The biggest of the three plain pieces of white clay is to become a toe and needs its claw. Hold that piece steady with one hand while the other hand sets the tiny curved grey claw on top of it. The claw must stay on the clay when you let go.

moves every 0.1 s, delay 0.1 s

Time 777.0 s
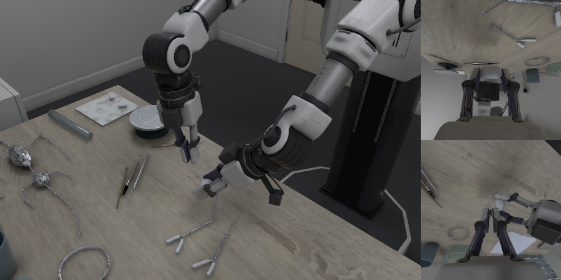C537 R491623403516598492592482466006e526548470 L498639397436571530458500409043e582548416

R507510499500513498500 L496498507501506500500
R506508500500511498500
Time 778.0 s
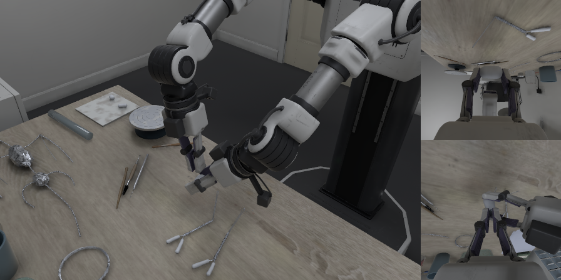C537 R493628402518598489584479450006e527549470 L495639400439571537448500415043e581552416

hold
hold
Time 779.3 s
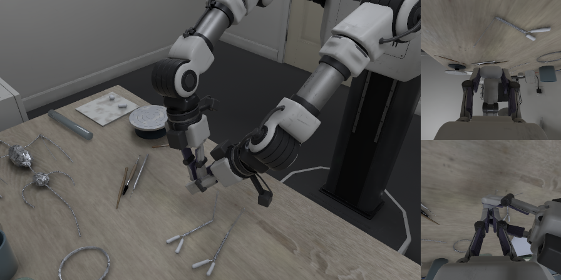C537 R495635401518598489584479449006e526553469 L496639400439571537448500414043e581552416

hold
R501497502500500501518
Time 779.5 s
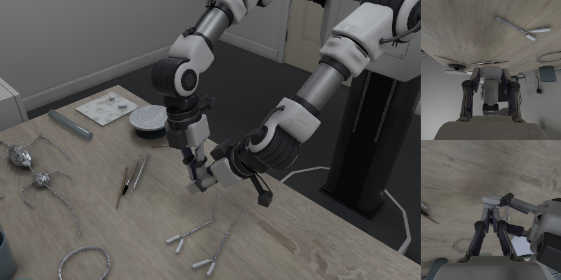C537 R494634401518598489584479449006e526553469 L496639400439571537448500414043e581552416

hold
hold
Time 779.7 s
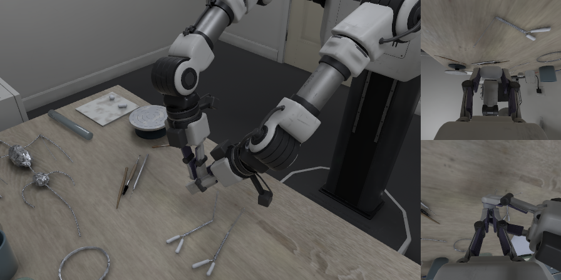C537 R494634401517598489584480449012e527552469 L496639400439571537448500414043e581552416

hold
R501498502
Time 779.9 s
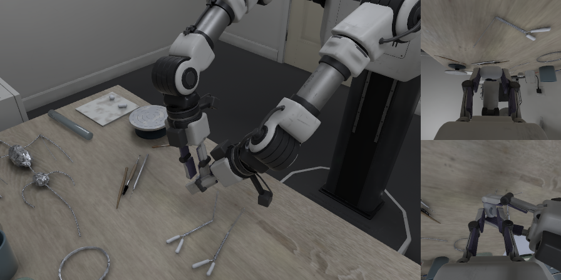C537 R494633401517598490584480449024e527552469 L496639400439571537448500414043e581552416

R500490503
R498481503
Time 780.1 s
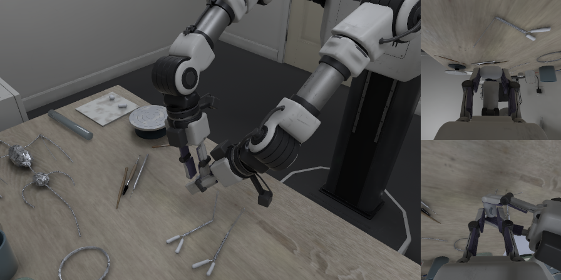C537 R494633401517598490584480449024e527552469 L495639400439571537448500414043e581552416

R497475504
R498476504
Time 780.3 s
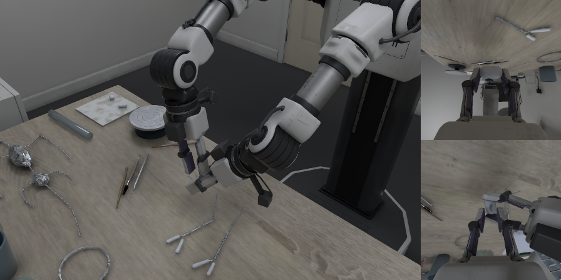C537 R493629401517598489584480449024e527550469 L495639400439570537448500415043e581552416

R499483504
hold
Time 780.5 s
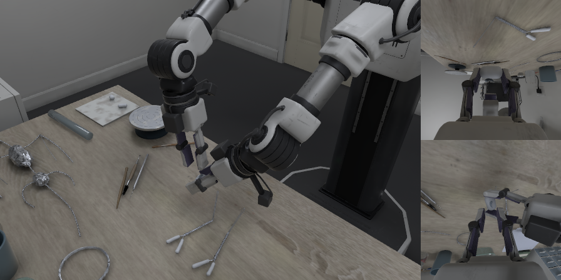C537 R493625402517598489584480449024e527547470 L496639400439570537448500415043e581552416

hold
hold
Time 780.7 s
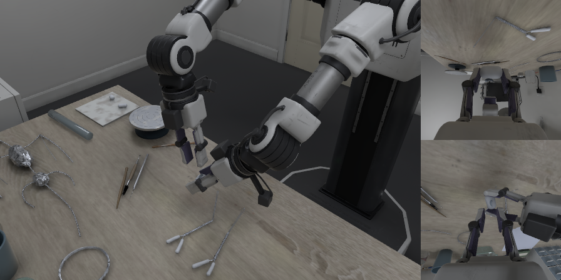C537 R493624402517598489584480449024e527546470 L496639400439571537448500415043e581552416

R498491509 L505500497500495500500
R493481518 L510500492500490500500
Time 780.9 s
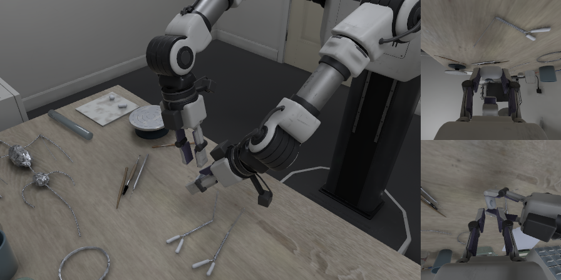C537 R493624402517598490584480449024e527546470 L495639400439571537448500414043e581552416

R488469529 L514500487500485500500
R486465534 L517500483500482500500
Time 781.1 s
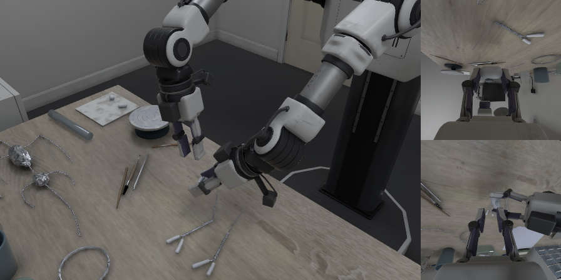C537 R491620406517598489584480449024e526542472 L497639398437570532455500411043e582550416

R487468531 L519501481500480500500
R490476524 L521502480500479500500
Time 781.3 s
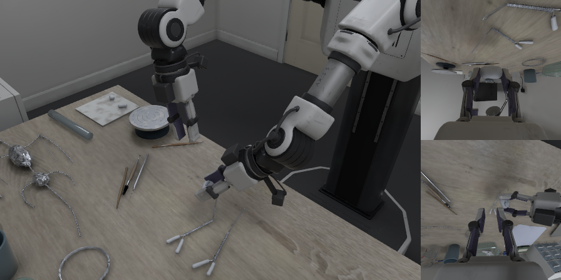C537 R488613413517598489584480449024e526534476 L500639395433570524467500406043e583546416

R495486513 L520502479500479499500
R499494506 L520502479500478499500
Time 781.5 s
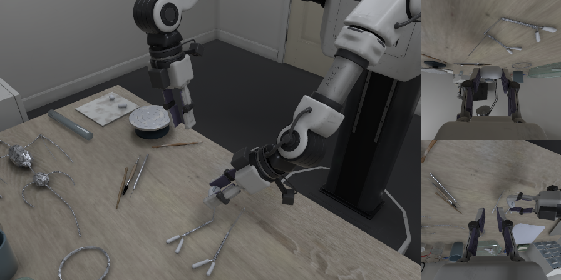C537 R486609417517598489584480449024e525529479 L504640391430570514480500402043e584543416

L520502479499478499500
L520502480499479500500
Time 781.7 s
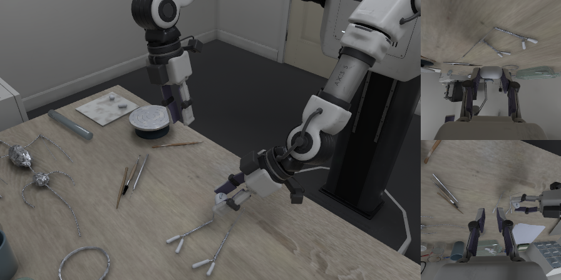C537 R485608417517598489584480449024e525528480 L507640387429571507491501400043e585541416

L519501481499479500500
L520501481500479500500
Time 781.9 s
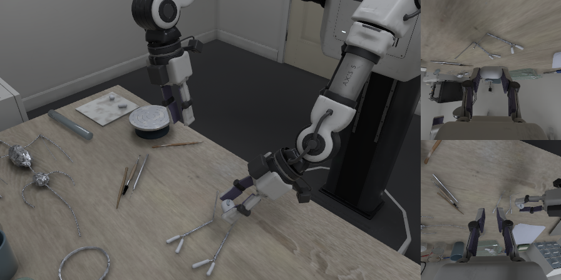C537 R486609417517598489584480449024e525528480 L511641382429571494508500400043e585539416

L519501481500479500500
L519502480500479500500
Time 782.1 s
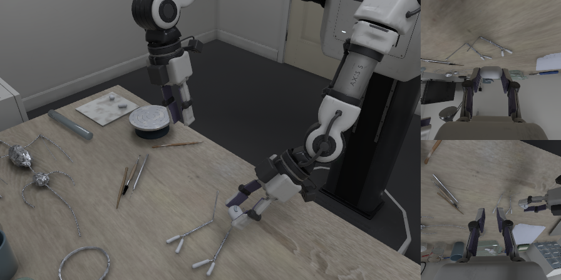C537 R486609417517598489584480449024e525528480 L515641378431571485522501402043e586537417

L519502480499479500500
L520502480499479499500
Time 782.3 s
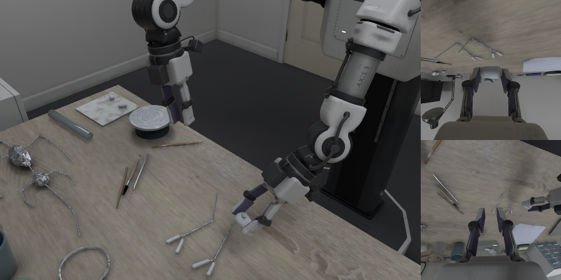C537 R486609417517598490584480449024e525528480 L519642374434571475536501407043e586536417

R501499501 L520501480499479500500
L519502480500479500500
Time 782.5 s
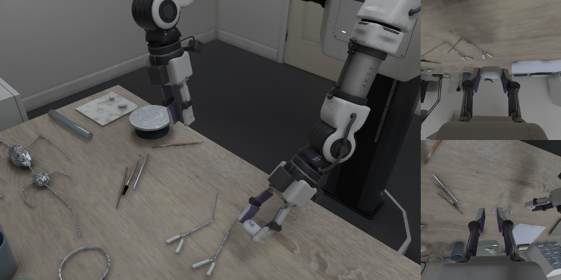C537 R486609417517598490584480449024e525528480 L523642370438571466548500412043e586536417

L517506482499480500500
L516514484499482500500
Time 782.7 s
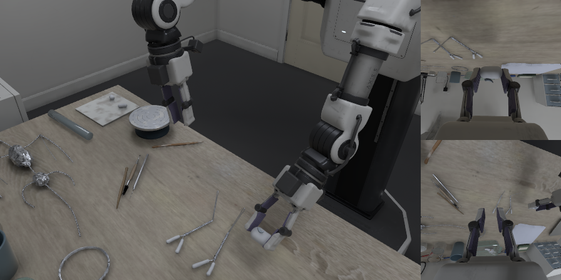C537 R486609417517598490584480449024e525528480 L525643367441571460557501418043e586536417

L511524489499487500500
L506531494499493500500
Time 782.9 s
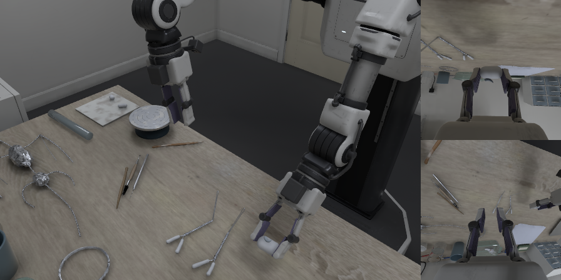C537 R486609417517598489584480449024e525528480 L529645364447571453566500425043e586537417

L502532498
L501529500
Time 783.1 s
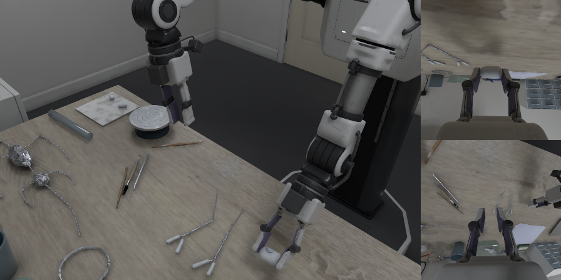C537 R486609417517598489584480449024e525528480 L530653362450571450571500429043e585542415

L501521501500500500500
L501513501500500500521
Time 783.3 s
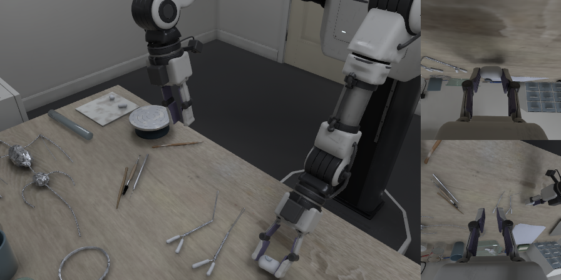C537 R486609417517598489584480449024e525528480 L530658362450571450571500429043e584548413

L501505501
hold
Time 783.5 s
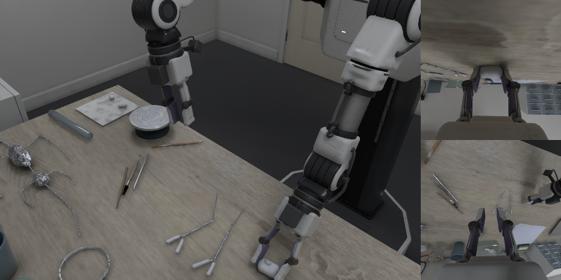C537 R486609417517598489584480449024e525528480 L530660362450571450571500429043e583550412

hold
L501498501
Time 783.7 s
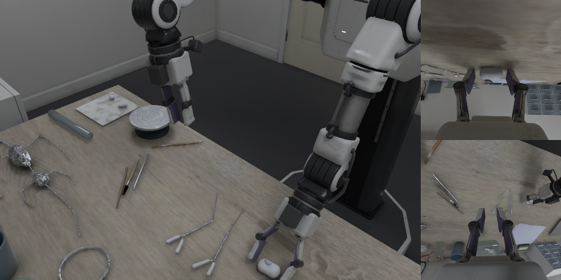C537 R486609417517598489584480449024e525528480 L530661362450571450571500429064e583551412

L504491504
L508482508
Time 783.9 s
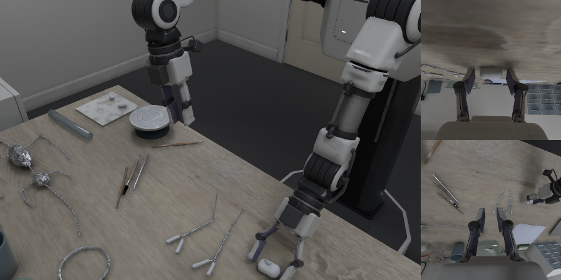C537 R486609417517598490584480449024e525528480 L530661363450571450571500429064e583551412

L511474511
L511469511
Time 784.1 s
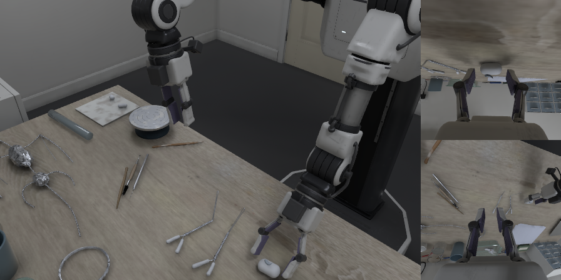C537 R486609417517598490584480449024e525528480 L531658364450571450571500429064e584548414

L510462510
L508457509
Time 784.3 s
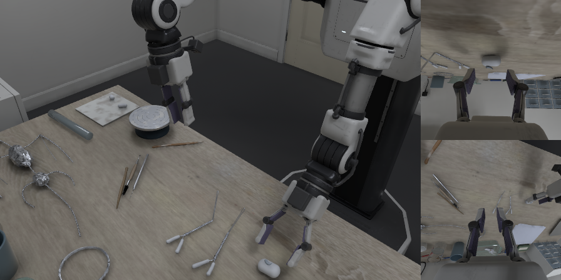C537 R486609417517598490584480449024e525528480 L534651366450571450571500429064e584542416

L507461507
L505469505
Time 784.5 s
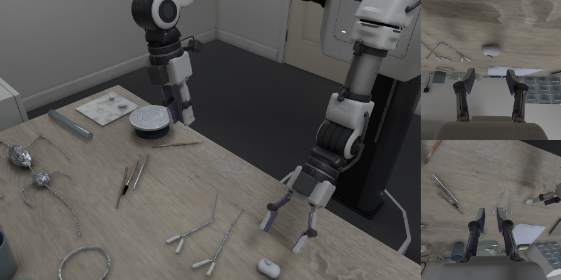C537 R486609417517598490584480449024e525528480 L535645367450571450571500429064e585535420

L504483503
hold
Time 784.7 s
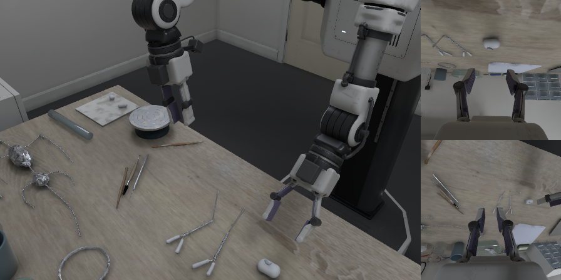C537 R486609417517598490584480449024e525528480 L536637369450571450571500429064e587529423

hold
L500499500
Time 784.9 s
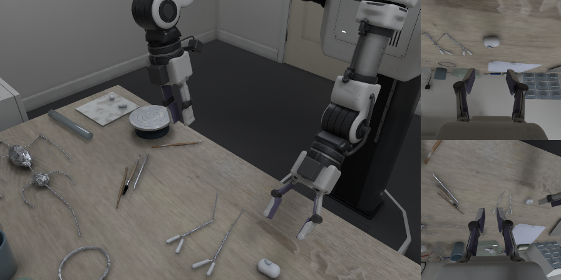C537 R486609417517598490584480449024e525528480 L536637369450571450571500429064e587528424

hold
hold
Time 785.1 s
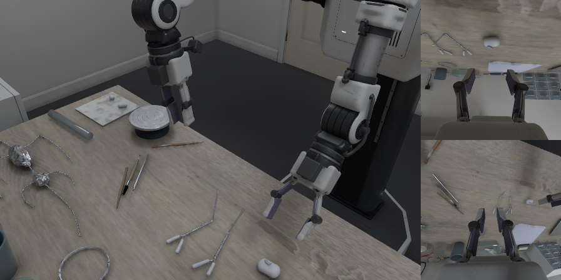C537 R486609417517598490584480449024e525528480 L536637369450571450571500429064e587528424

hold
hold
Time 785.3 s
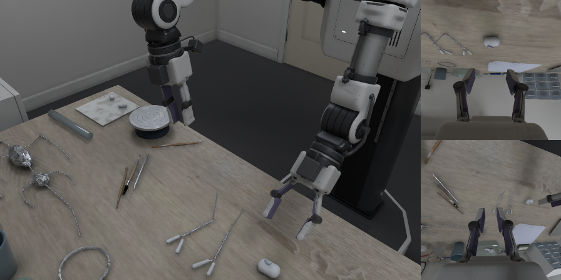C537 R486609417517598489584480449024e525528480 L536637369450571450571500429064e587528424

hold
hold
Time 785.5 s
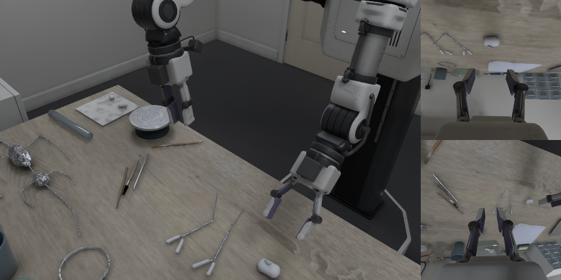C537 R486609417517598489584480449024e525528480 L536637369450571450571500429064e587528424

hold
hold
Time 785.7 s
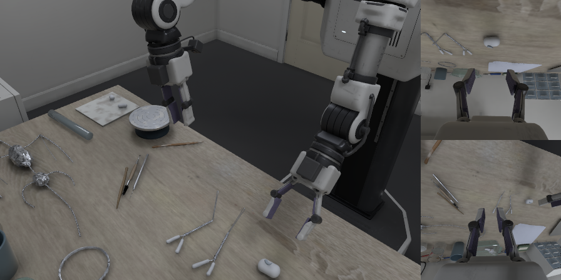C537 R486609417517598490584480449024e525528480 L536637369450571450571500429064e587528424

done
